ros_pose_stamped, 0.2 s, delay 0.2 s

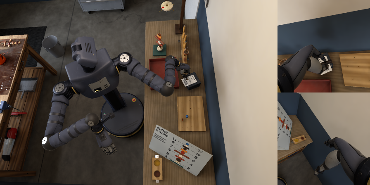R 497 -74 1263, 0 0 -100, 100 0 0, 96, tips 15 -12 123, 21 106 124, 4 106 125, -13 107 122, -28 104 102. L 230 632 1002, 42 -4 -91, -11 -99 0, 3, tips 16 -33 124, 16 -57 126, 7 -45 63, -10 -43 56, -22 -42 51. Camera 783 125 2424, -39 7 -92, 43 90 -12
right_pose: {position: {x: 0.4967, y: -0.0735, z: 1.2631}, orientation: {x: -0.707, y: -0.707, z: 0.000, w: 0.000}}
right_gripper: {position: 0.0960}
right_thumb: {thumb_x: 0.0149, thumb_y: -0.0120, thumb_z: 0.1231}
right_index: {index_x: 0.0211, index_y: 0.1056, index_z: 0.1242}
right_middle: {middle_x: 0.0039, middle_y: 0.1062, middle_z: 0.1253}
right_ring: {ring_x: -0.0125, ring_y: 0.1067, ring_z: 0.1216}
right_little: {little_x: -0.0281, little_y: 0.1044, little_z: 0.1022}
left_pose: {position: {x: 0.2296, y: 0.6318, z: 1.0021}, orientation: {x: 0.975, y: -0.051, z: 0.214, w: 0.011}}
left_gripper: {position: 0.0032}
left_thumb: {thumb_x: 0.0162, thumb_y: -0.0326, thumb_z: 0.1242}
left_index: {index_x: 0.0161, index_y: -0.0569, index_z: 0.1257}
left_middle: {middle_x: 0.0068, middle_y: -0.0447, middle_z: 0.0630}
left_ring: {ring_x: -0.0099, ring_y: -0.0433, ring_z: 0.0561}
left_little: {little_x: -0.0220, little_y: -0.0416, little_z: 0.0510}

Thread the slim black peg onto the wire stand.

right_pose: {position: {x: 0.4966, y: -0.0737, z: 1.2627}, orientation: {x: -0.707, y: -0.707, z: 0.000, w: 0.000}}
left_pose: {position: {x: 0.1364, y: 0.6350, z: 1.0365}, orientation: {x: 0.977, y: 0.010, z: 0.215, w: -0.002}}
left_gripper: {position: 0.0000}
left_thumb: {thumb_x: 0.0170, thumb_y: -0.0389, thumb_z: 0.1231}
left_index: {index_x: 0.0169, index_y: -0.0509, index_z: 0.1239}
left_middle: {middle_x: 0.0068, middle_y: -0.0446, middle_z: 0.0660}
left_ring: {ring_x: -0.0099, ring_y: -0.0423, ring_z: 0.0581}
left_little: {little_x: -0.0210, little_y: -0.0406, little_z: 0.0530}
